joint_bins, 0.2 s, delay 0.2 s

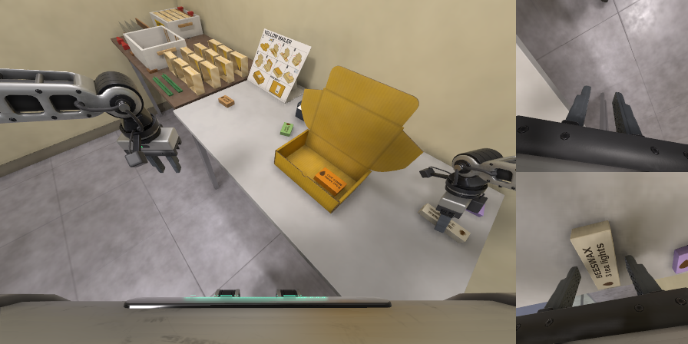R joints 63 75 -99 76 -102 75 -29, 302 -569 24, -33 -24 -91, 60 -80 0, 67. L joints 102 56 -117 113 -90 72 -124, 400 240 161, 0 0 -100, 0 100 0, 34. Torso joints 456. Base. Head 0 54. Camera 113 0 539, 58 0 -81, 0 -100 0

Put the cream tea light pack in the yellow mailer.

128 127 128 127 128 128 128 156 128 128 128 128 128 128 128 78 128 128 128 128 128 128
